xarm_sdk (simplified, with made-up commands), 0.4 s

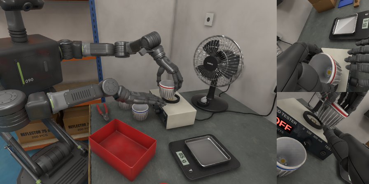R 620 167 89, 23 23 -95, 66 68 32, 21, tips 55 104 74, 27 136 104, 5 144 112, -17 139 103, -40 122 85. L 677 277 187, 1 0 -100, -100 6 -1, 72, tips 13 -5 125, 22 -91 126, 4 -94 125, -13 -90 122, -28 -89 109. Camera 889 -369 512, -44 77 -47, 87 50 1
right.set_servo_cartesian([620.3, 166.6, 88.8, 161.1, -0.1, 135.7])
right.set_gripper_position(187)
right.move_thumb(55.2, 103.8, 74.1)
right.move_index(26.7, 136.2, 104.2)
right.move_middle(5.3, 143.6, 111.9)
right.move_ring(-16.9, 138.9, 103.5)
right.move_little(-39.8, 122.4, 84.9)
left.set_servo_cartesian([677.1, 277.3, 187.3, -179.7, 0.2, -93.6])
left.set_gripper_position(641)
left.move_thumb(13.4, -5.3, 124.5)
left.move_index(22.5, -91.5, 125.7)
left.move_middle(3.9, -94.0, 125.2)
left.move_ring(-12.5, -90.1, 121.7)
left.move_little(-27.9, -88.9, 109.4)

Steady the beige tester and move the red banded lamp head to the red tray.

right.set_servo_cartesian([610.1, 73.0, 132.1, 163.7, -0.6, 126.5])
right.set_gripper_position(244)
right.move_thumb(55.2, 103.7, 74.2)
right.move_index(26.7, 140.9, 99.3)
right.move_middle(4.2, 152.6, 102.5)
right.move_ring(-17.6, 142.7, 99.4)
right.move_little(-39.9, 122.4, 85.0)
left.set_servo_cartesian([659.9, 193.5, 191.9, -179.8, 0.1, -99.5])
left.set_gripper_position(509)
left.move_thumb(16.7, -61.8, 107.7)
left.move_index(19.7, -58.6, 121.8)
left.move_middle(5.1, -73.6, 122.3)
left.move_ring(-10.6, -80.1, 121.7)
left.move_little(-27.9, -88.8, 109.5)
